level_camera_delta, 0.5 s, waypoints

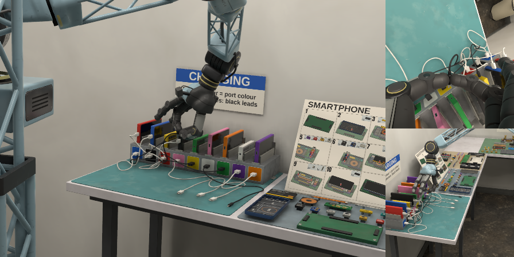R -23 351 1653, -42 89 17, -50 -39 77, 0, tips 0 -13 158, 30 96 176, 0 10 161, -30 95 176. Camera 495, 1 20 98, 100 -5 0

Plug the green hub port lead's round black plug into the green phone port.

R529547531530454496499t500512493i500500500m500481488r500500500
